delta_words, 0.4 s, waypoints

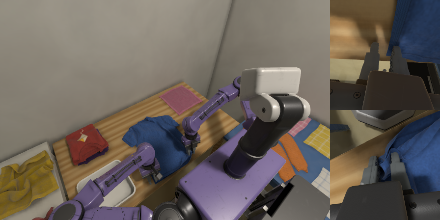R 160 843 452, 9 97 -23, -93 0 -37, 21. L -55 843 292, 11 97 -22, 89 0 46, 21. Base. Camera 865, 1 73 68, 100 -1 0

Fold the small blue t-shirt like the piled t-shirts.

R right 16 up 9 away 12 tipaway 4 cw 4 tipleft 1 open 3 L left 7 up 13 near 6 tipaway 3 tipleft 2 open 3 B500500500
